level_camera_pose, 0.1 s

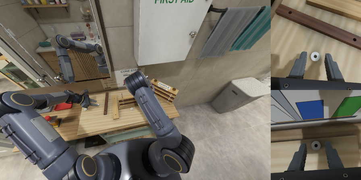R 5 689 624, -8 91 41, 98 0 20, 35. L -353 689 429, 51 82 25, 45 -1 -89, 34. Base. Camera 743, 0 76 65, 100 0 0
R501672406492591541598500520035 L412672357551582525545499411034 B500500500

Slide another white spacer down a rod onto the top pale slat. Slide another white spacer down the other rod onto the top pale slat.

R501677408491591542598500520035 L414677358551582526545500411034
